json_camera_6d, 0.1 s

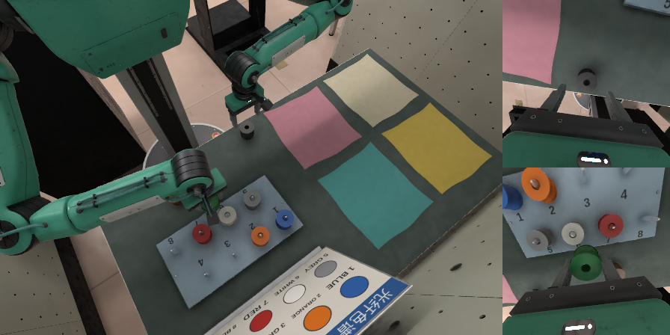R -116 94 721, 2 42 91, -83 52 -22, 52. L -17 -165 863, 2 42 91, -83 52 -22, 78. Base. Camera 1610, -2 -42 -91
{"right": {"position": [-0.116, 0.094, 0.721], "rotation": [0.563, 0.746, -0.355, -0.826, 0.520, -0.217], "gripper": 0.052}, "left": {"position": [-0.017, -0.165, 0.863], "rotation": [0.561, 0.744, -0.363, -0.827, 0.516, -0.220], "gripper": 0.078}, "base": [0.000, 0.000, 0.000]}

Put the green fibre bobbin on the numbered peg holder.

{"right": {"position": [-0.094, 0.133, 0.700], "rotation": [0.563, 0.742, -0.364, -0.826, 0.517, -0.223], "gripper": 0.048}, "left": {"position": [-0.017, -0.166, 0.863], "rotation": [0.561, 0.744, -0.363, -0.827, 0.517, -0.219], "gripper": 0.078}, "base": [0.000, 0.000, 0.000]}
